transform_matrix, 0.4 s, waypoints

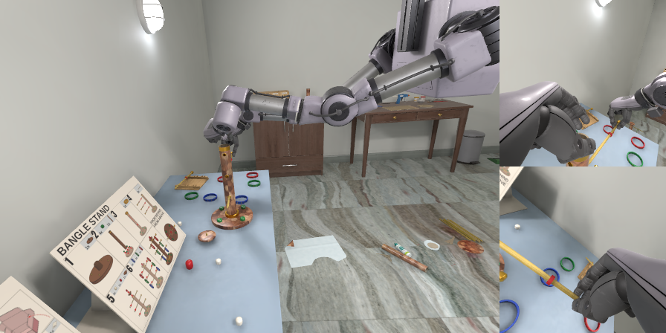R 712 -320 968, 0 -4 -100, 100 0 0, 3, tips 15 37 124, 21 54 126, 5 55 125, -12 43 56, -28 40 50. L 696 -84 1116, -23 -66 -71, -84 50 -20, 23, tips 15 -28 125, 22 -66 125, 5 -66 126, -11 -40 66, -27 -38 60. Base. Camera 550 919 1380, 6 -93 -36, -100 -3 -7
right matrix: -0.001 1.000 0.000 0.712 0.999 0.001 -0.045 -0.320 -0.045 0.000 -0.999 0.968; gripper: 0.003; thumb: 0.015 0.037 0.124; index: 0.021 0.054 0.126; middle: 0.005 0.055 0.125; ring: -0.012 0.043 0.056; little: -0.028 0.040 0.050
left matrix: -0.489 -0.842 -0.228 0.696 -0.555 0.501 -0.664 -0.084 0.673 -0.198 -0.713 1.116; gripper: 0.023; thumb: 0.015 -0.028 0.125; index: 0.022 -0.066 0.125; middle: 0.005 -0.066 0.126; ring: -0.011 -0.040 0.066; little: -0.027 -0.038 0.060
base: 0.000 0.000 0.000

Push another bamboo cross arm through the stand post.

right matrix: -0.001 1.000 0.000 0.713 0.999 0.001 -0.044 -0.320 -0.044 0.000 -0.999 0.968; gripper: 0.000; thumb: 0.018 0.055 0.118; index: 0.020 0.043 0.122; middle: 0.005 0.048 0.122; little: -0.027 0.040 0.051
left matrix: -0.474 -0.858 -0.198 0.702 -0.570 0.471 -0.673 -0.084 0.671 -0.206 -0.712 1.109; thumb: 0.015 -0.028 0.124
